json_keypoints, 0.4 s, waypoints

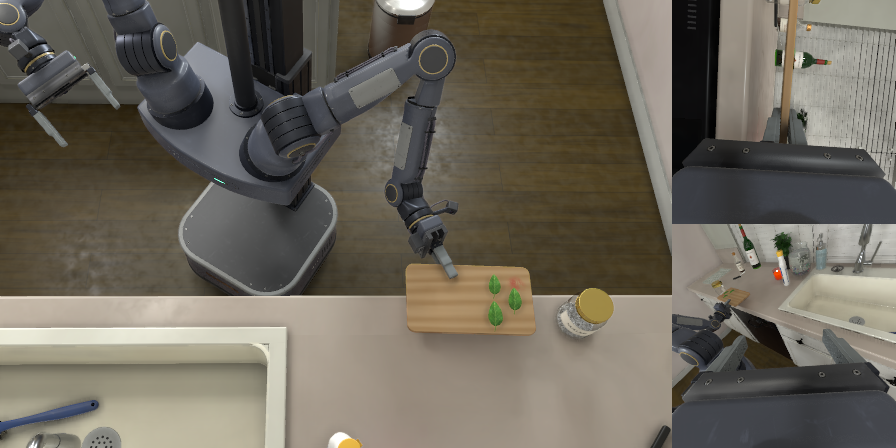R 346 -65 318, 24 87 -43, 92 -34 -17, 110. L 139 662 58, 57 82 0, 0 -1 100, 10. Camera 693 649 1296, -38 -19 -90, -52 86 4
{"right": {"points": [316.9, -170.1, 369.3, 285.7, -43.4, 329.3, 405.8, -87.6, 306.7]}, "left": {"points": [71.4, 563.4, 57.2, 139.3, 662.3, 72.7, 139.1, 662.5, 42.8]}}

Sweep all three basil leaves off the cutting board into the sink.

{"left": {"points": [72.5, 564.5, 56.8, 140.4, 663.2, 71.8, 140.4, 663.7, 44.7]}}
